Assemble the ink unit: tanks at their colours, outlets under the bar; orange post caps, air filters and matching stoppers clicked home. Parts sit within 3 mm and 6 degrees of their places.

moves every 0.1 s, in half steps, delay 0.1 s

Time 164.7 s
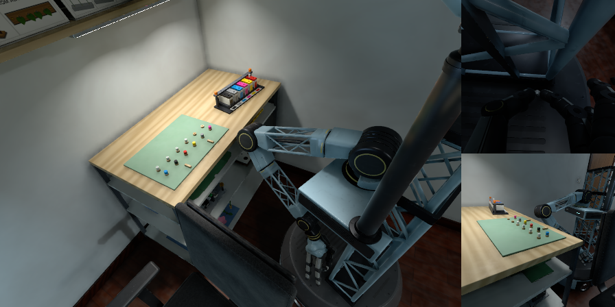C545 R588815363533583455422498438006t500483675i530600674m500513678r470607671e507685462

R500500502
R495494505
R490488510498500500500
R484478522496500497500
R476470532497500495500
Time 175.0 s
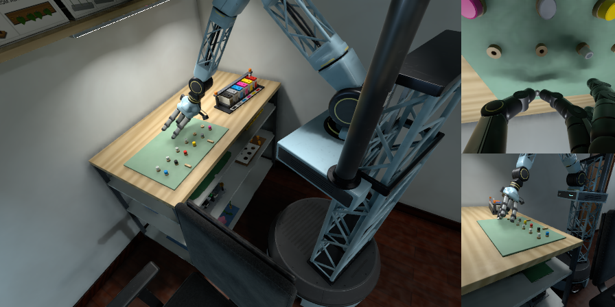C545 R421683498450585516448485416006t500483675i530600674m500513678r470607671e514526467

hold
hold
R500510500
R500520500
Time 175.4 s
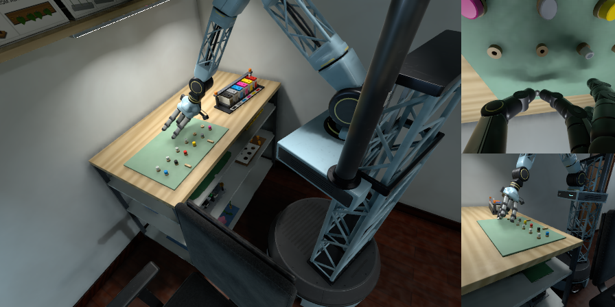C545 R421683498449585516448485416006t500483675i530600674m500513678r470607671e514526467

R500526500
R500524500
R502518500
R500512500
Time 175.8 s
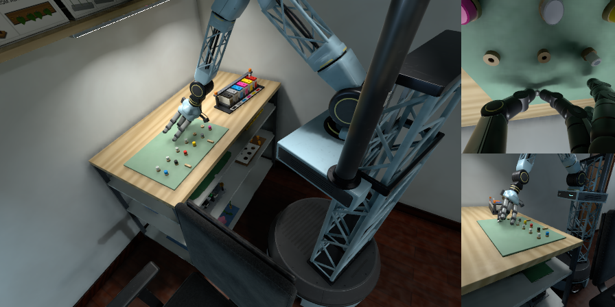C545 R421688498450585516448485416006t500483675i530600674m500513678r470607671e512529469

hold
R500506498
hold
hold
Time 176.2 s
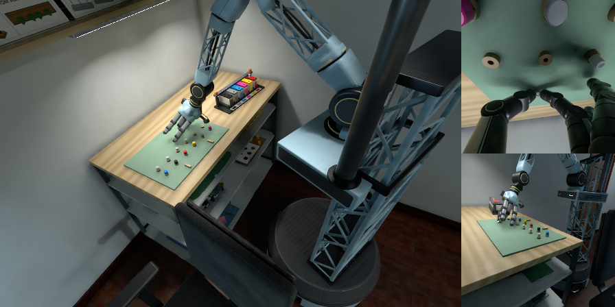C545 R421688498449585516448485416006t500484675i530600674m500513678r470607671e511530469

R500502498t500502500m500496499r500502499
R500500498t500499500m500499500r500501500
Rm500501500
hold
R500500500t500499500m500501500
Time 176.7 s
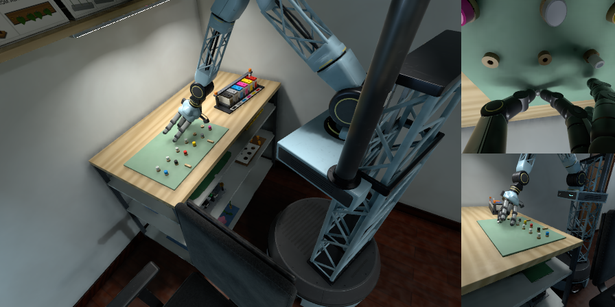C545 R421688498449585516448485416008t500483675i530600674m500514679r470607671e511530468

R500498500t500498500m500501500
Rt500496500m500503499
Rt500496500
Ri500511494m500504499r500509494
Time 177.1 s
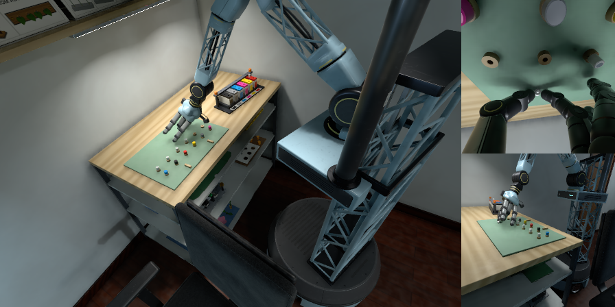C545 R421688498450585516448485416011t500482675i530600674m500516679r470606672e512530469

Rt500499500i500517490m500502500r500508495
Ri500514491r500507495
Ri500508494r500508494
R500498500i500506496r500509493
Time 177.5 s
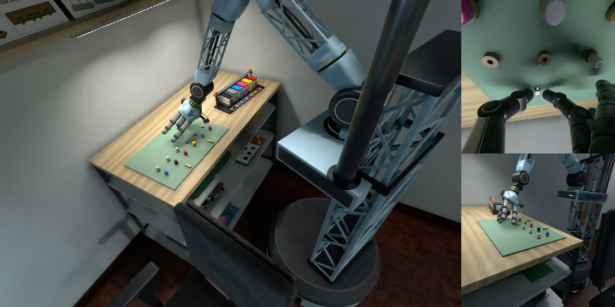C545 R421688498449585516448485416016t500479675i530614666m500519678r470612667e512530469

R500488500t500500501i500507495r500508493
R500478500498500498500i500506495r500506495
R500470500496504487500i500504496r500504496
R498470502492508476500i500503497r500505496
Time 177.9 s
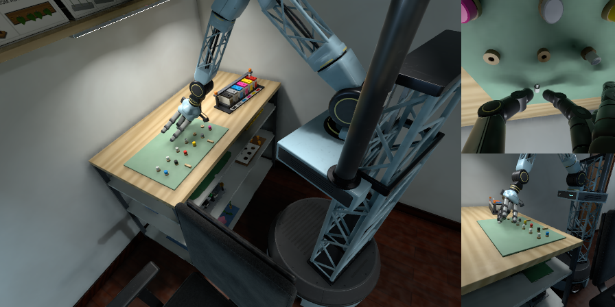C545 R421686498450585516448485416016t500479676i530621660m500519678r470619662e513528468

R494472499488512467500r500504496e472490440
R496476501485516461500i500502499r500504496e462504440
R494476501483518458500r500502498e458516454
R495478503483518458500e456528472
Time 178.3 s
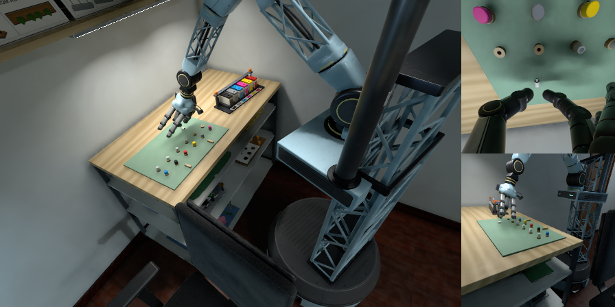C545 R421680498470595511439490421016t500479676i530624657m500519678r470623658e509526458

R495480503482516464500e459536489
R496484501483516469500e464538500
R498488502488512476500
R498492502493508484500
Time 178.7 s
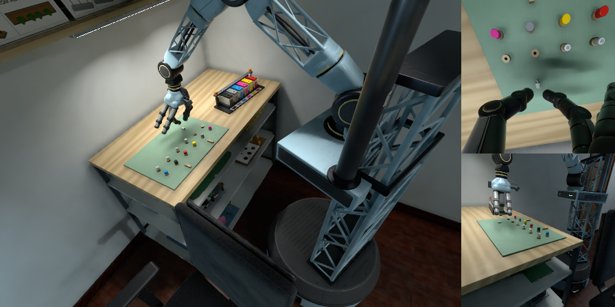C545 R420676498495600501429498430016t500479676i530625657m500519678r470625657e501532455

R500498500495504493500
hold
hold
hold
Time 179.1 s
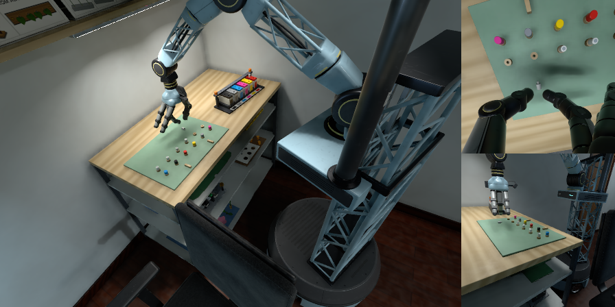C545 R420675498502600498426500433016t500479676i530625657m500519678r470625657e499535456

Rt500496501m500504501
Rt500480506m500521506
Rt500458507m500546506
Rt500440502m500560501
Rt500446496m500551495
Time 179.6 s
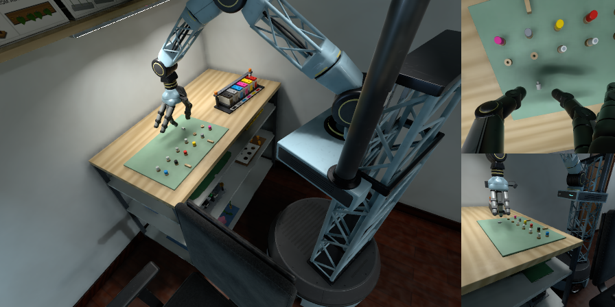C545 R420675498502600498426500433069t500456683i530625657m500548685r470625657e499535456

Rm500532493
Rt500480493
Rt500489496
hold
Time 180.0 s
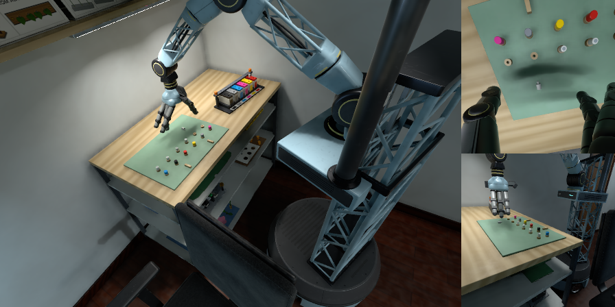C545 R420675498502600498426500433152t500411677i530625657m500589679r470625657e499535456

R500500500500504500500t500501499m500497500
R500500500500510500500t500507500m500493500
R500502502502522500500t500510500m500490500
R500504502502536500500t500510499m500490499
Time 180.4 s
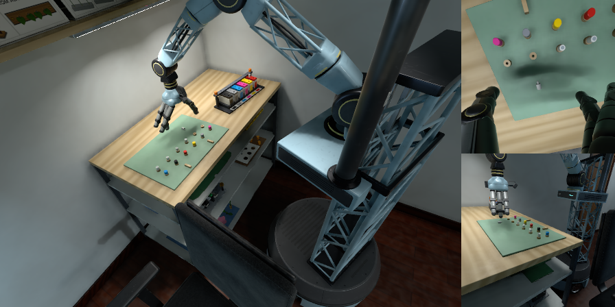C545 R420675498502600498423500436149t500413677i530625657m500585679r470625657e499535456

R500506500502550500500t500510499m500490499
R500508500504560503500t500508500m500490500
R500508502504564503500t500507500m500489500
R500506502504566501500t500506500m500489500
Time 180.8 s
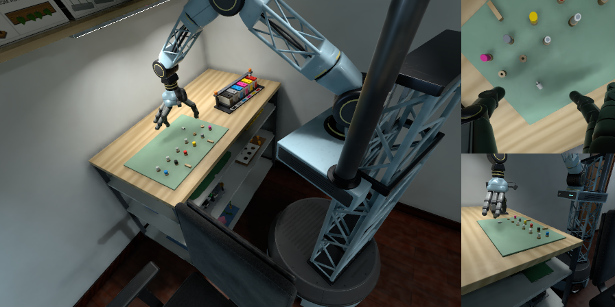C545 R420677498500600499405500470125t500423676i530625657m500572678r470625657e497536452

R498506502504566499500t500507500m500488500
R498508502504566499500t500507499m500489500e478512455
R498508502504564499500t500508499m500488500
R498508502504564499500t500508500m500488500
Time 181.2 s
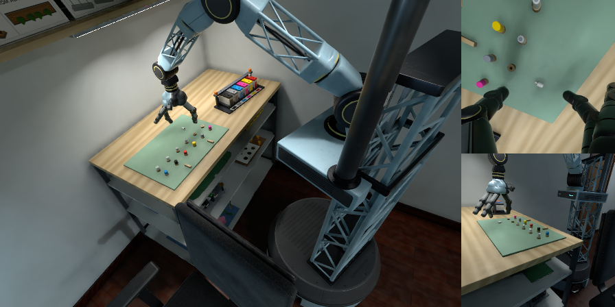C545 R419678499501600502402501519104t500431676i530625657m500558678r470625657e493538444

R498506502506564499500t500509500m500488498
R498508500504566499500t500509500m500488492
R498508500505566497500t500510500m500489488
R498508502503566496500t500510500m500489485
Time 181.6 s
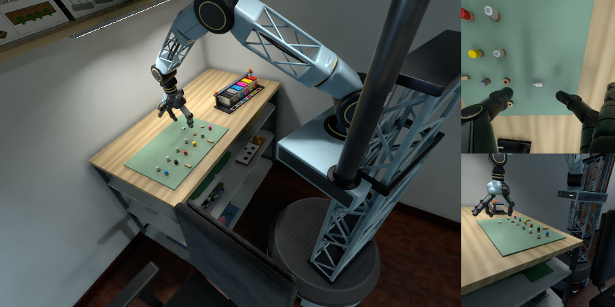C545 R419680499503600504422500563079t500440676i530625657m500543673r470625657e488541437

R498508502503564496500t500509500m500490489
R497508504503564496500t500509497m500490494
R498508502503564496500t500510491m500490498e476532475
R498508502503566496500t500512486m500494499e476534477
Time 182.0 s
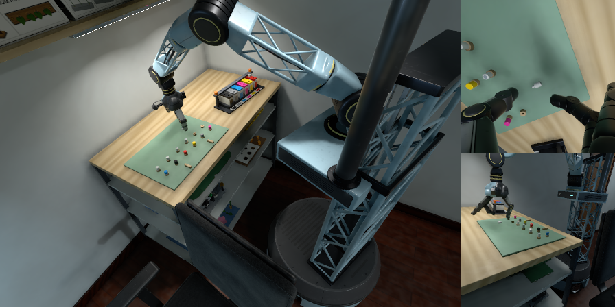C545 R418682500508600503460500592056t500451675i530625657m500530661r470625657e483547432

R498508502501566496500t500511485m500495500e478532484
R497506504501566496500t500511489m500498500
R499508504501566496500t500509494
R498508502501564496500t500507498
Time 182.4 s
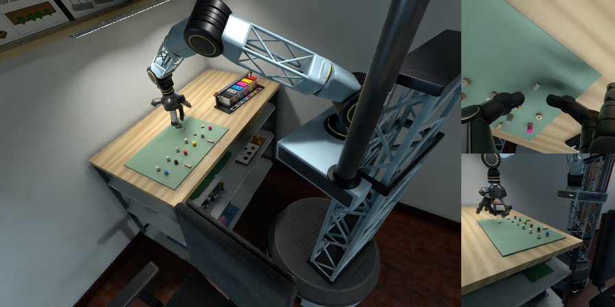C545 R418683500511599499508500600036t500465658i530625657m500524660r470625657e479554429

R499510504499560496500t500506500
R499510504498550498500t500505501
R500514502498538500500
R500514500498526500500
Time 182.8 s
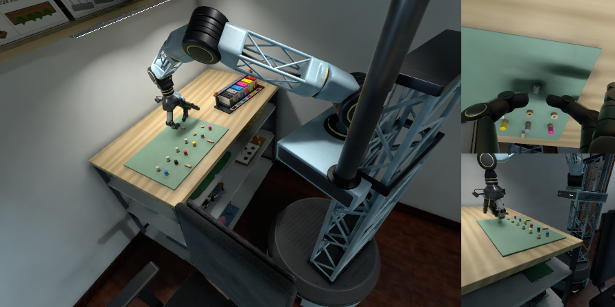C545 R418685500512599494547500588029t500472658i530625657m500524660r470625657e476559429

R500514502500514500500
R500510502500508500500
hold
hold
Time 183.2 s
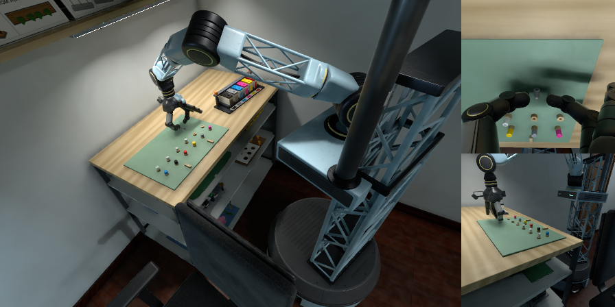C545 R417688500512599492557500582027t500474658i530625657m500524660r470625657e475561430

hold
hold
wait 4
R500510498500494500500
R501520496500490500500e493516495
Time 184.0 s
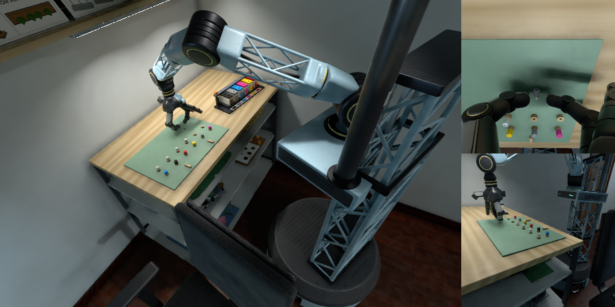C545 R417688501512599492556500583027t500474658i530625657m500524660r470625657e475561430

R501524496
R500520498
R502514500
R502512500
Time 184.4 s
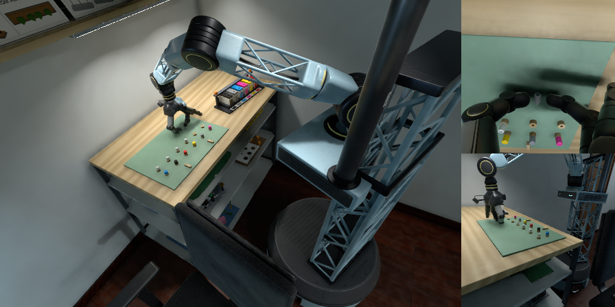C545 R418692500512599493553500585027t500474658i530625657m500524660r470625657e474564429

R500510500
R500506500
Rt500499500m500499500
Rt500501499i500498501m500496499r500498502
Rt500503499i500495505m500493498r500493506
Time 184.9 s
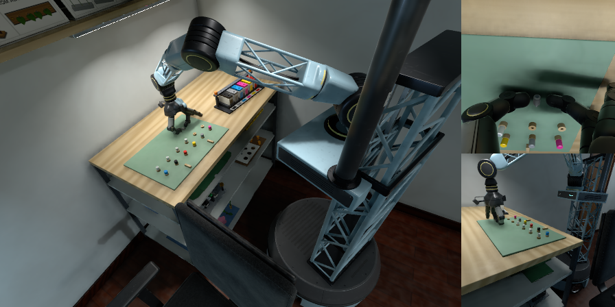C545 R418694500512599493553500585027t500474658i530625657m500524660r470625657e474565430

Rt500504498i500493506m500492497
Rt500503499i500492506m500495498r500492506
Rt500503500i500492506m500497500r500492506
Rt500503500i500492506r500492506
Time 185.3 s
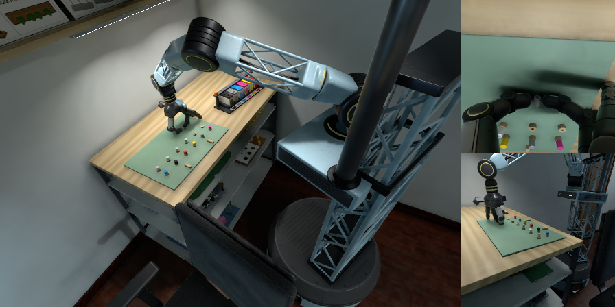C545 R418694500512599493553500585017t500476656i530618662m500517657r470617664e474565430

Ri500492506m500498500r500492505
Rt500503500m500497500r500492505
Rt500503500i500492506r500492505
Rt500503500i500492505m500497500r500492505
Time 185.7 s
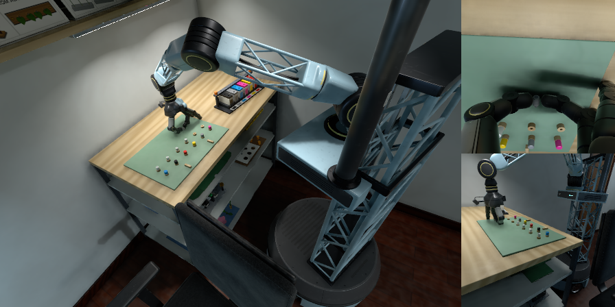C545 R418694501512599493553499585012t500479656i530615665m500514658r470611667e473565430

Rt500503500i500492505r500492505
Rt500503500i500492505m500498500r500492505
Ri500492505m500497500r500492505
Rt500503499
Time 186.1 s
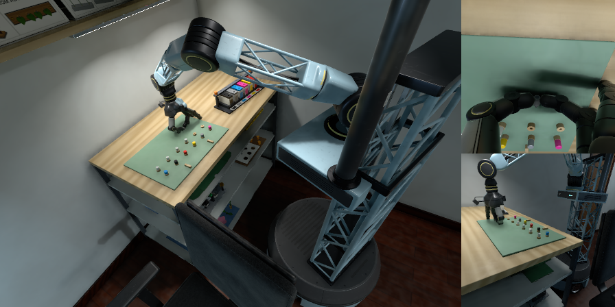C545 R418694501512599494553499585008t500481657i530614665m500513658r470610668e473565429

Rt500503499m500497499r500492505
Rt500504499i500492505m500497499
Rm500496499r500492505
hold
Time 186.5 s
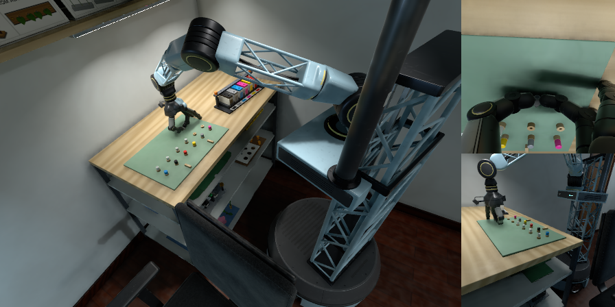C545 R418694501512599494553499585007t500482657i530614666m500512658r470610668e473565430

hold
Rm500496498
hold
hold
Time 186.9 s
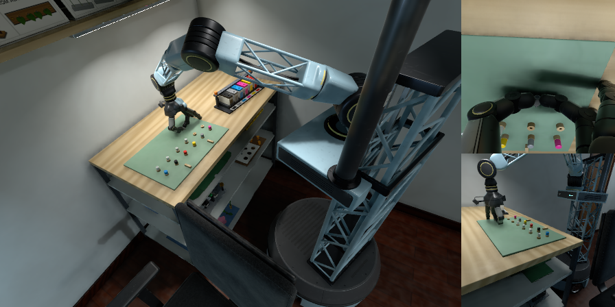C545 R418694501512599494553499585006t500482657i530614666m500512659r470610668e473565430

R497498493
R497492493
R499486494t500502499i500492505m500497499r500495503
R499480496i500492505
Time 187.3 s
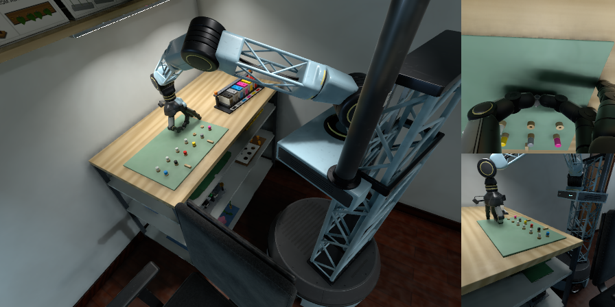C545 R418693500512599493553499585006t500482657i530612667m500512659r470607670e474565430

R498468498
R500458500t500503499i500493504m500496498r500499500
R502460500
R500470500
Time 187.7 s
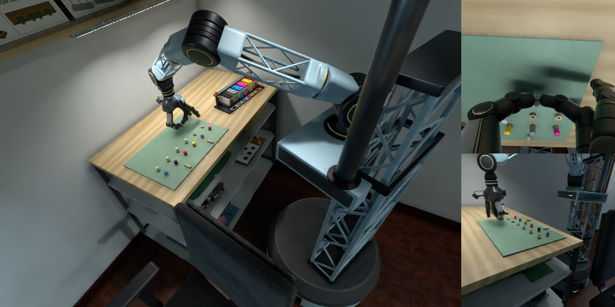C545 R418686500512599493553500585006t500482657i530604671m500512659r470604672e475561429

hold
R500494500
R502500500
hold
hold
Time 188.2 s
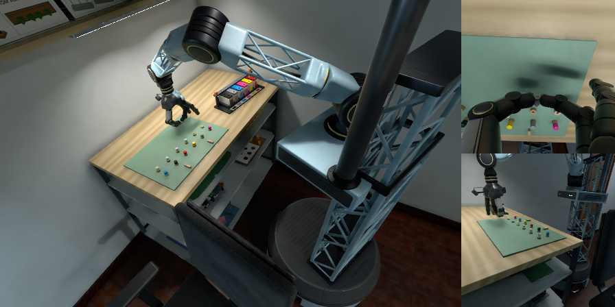C545 R418683500512599493553500585006t500483658i530603672m500512659r470603672e476559429

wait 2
R500486500
R502470502
R505440505
R512422510502504502500e523454488
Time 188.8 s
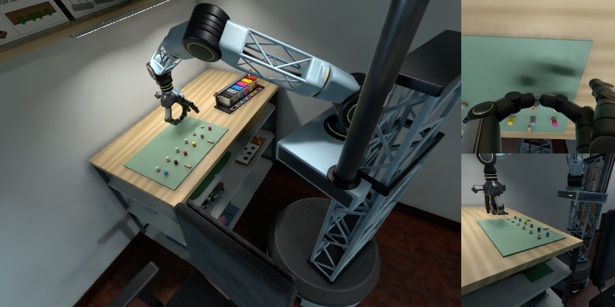C545 R418679500512599493553500585006t500483658i530603672m500512659r470603672e477557428

R535424529508514510500e534436482
R562444550513526517500e544426483
R582466565517532521500e547428488
R589482573520534522500e545436490
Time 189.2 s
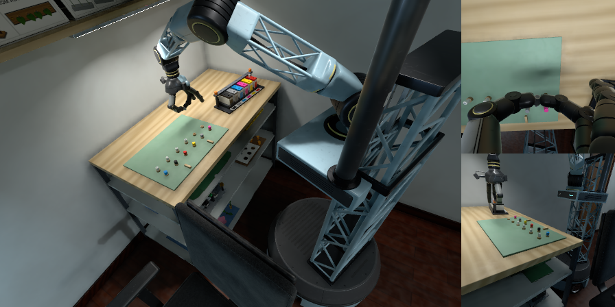C545 R427665508502600498563500577006t500483658i530603672m500512659r470603672e484545426

R590490573525536521500e541446489
R589492571525536521500e536454490
R589492571527536519500
R589492571528536515500
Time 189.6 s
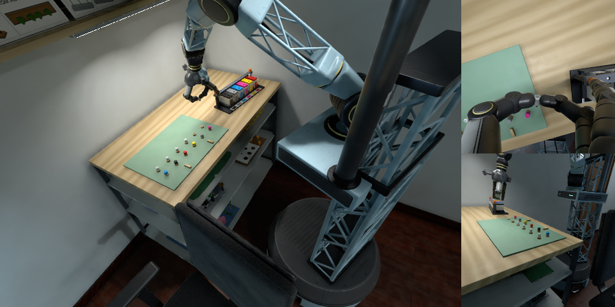C545 R445663523488598515581500559006t500483658i530603672m500512659r470604672e493533425

R589492573530538514500
R587494572530538512500
R587494570531536510500
R585494572533536508500
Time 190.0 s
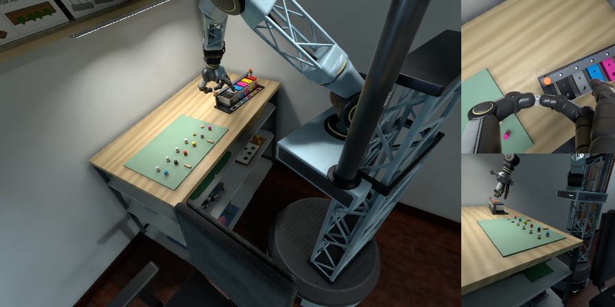C545 R464661539486591538594499535006t500483658i530603672m500512659r470604672e498527425

R585494572533536506500
R585494572534536504500
R583494572534536502500
R583494572535536500500
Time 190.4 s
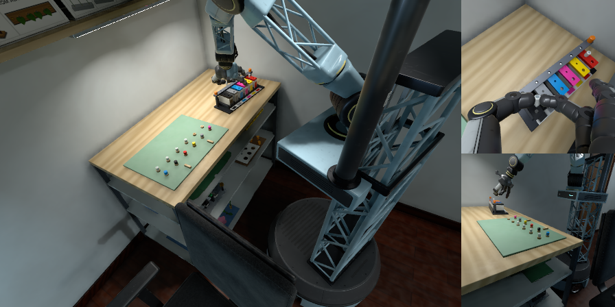C545 R482659554495580560600499510006t500483658i530603672m500512659r470604672e498527427

R579498569539532499500
R574502564543526496500
R565508554548516494500e474540544
R547512543548506492500e463556538
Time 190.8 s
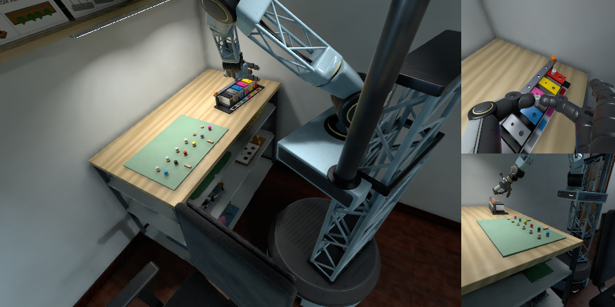C545 R499658569510560579599498488006t500483658i530603672m500512659r470604672e493534431

R538514535550500493500
R538516535552500493500e446596539
R533532530548498492500e447608547
R528548525540498493500e458606564
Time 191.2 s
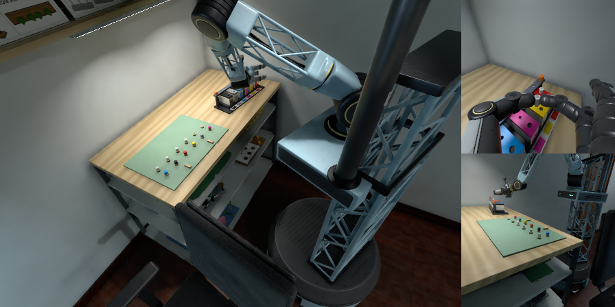C545 R508660577514529595599498486006t500483658i530603672m500512659r470604672e485547440

R518552515525498496500e472584554
R506544509e482556531
R500526502e490532512
R500512500502500500500e495512505
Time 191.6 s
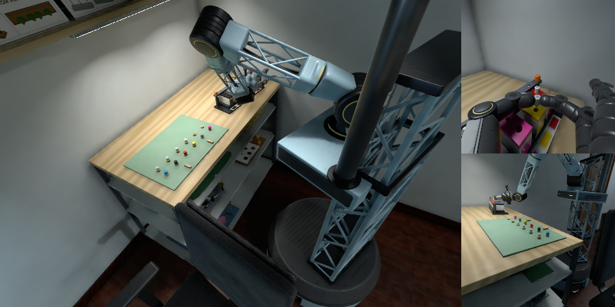C545 R511669580513514598599497487006t500483658i530603672m500512659r470604672e479563449

hold
hold
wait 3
R500500500500500502500
R498500500497500504500
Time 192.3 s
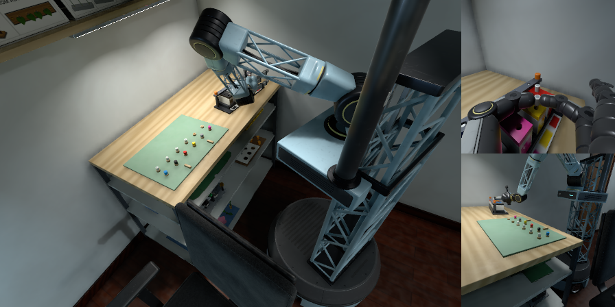C545 R511670580513514598599497487006t500483658i530603672m500512659r470604672e478565450

R500502500497500504500
R500504500
R500506500
R500504500
